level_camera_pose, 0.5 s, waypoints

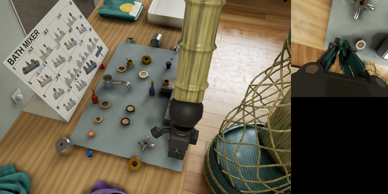R 104 748 380, 0 100 0, 26 0 97, 9. Camera 797, 0 78 63, 100 0 0
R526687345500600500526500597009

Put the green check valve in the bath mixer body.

R524664384499600500525500597000
